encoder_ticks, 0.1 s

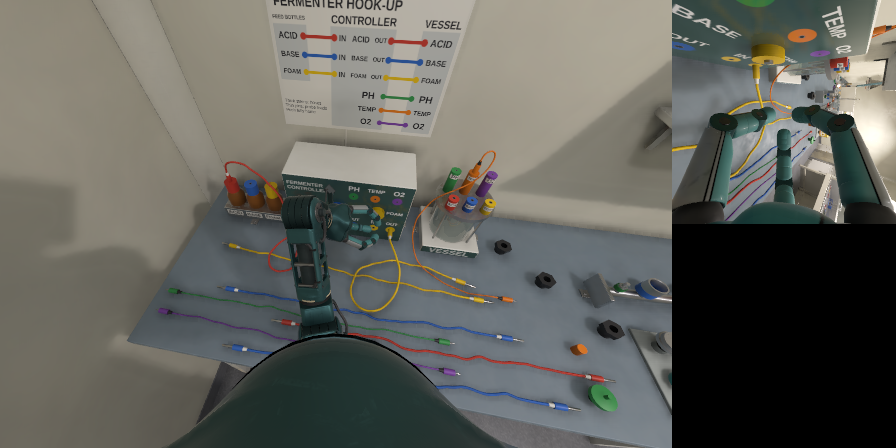R joints -10 22 122 -26 -113 100, 499 -98 164, 18 -84 -51, -57 -51 64, 24, tips 0 -20 152, 17 10 152, -17 10 152. Torso joints 657. Base. Camera 105 -1 695, 61 -1 -79, -1 -100 0
1934,2296,3435,1757,767,3183,24,0,-20,152,17,10,152,-17,10,152,657,0,0,2048

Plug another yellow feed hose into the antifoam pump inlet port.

2003,2290,3458,1813,764,3244,24,0,-20,152,18,10,152,-18,10,152,657,0,0,2048
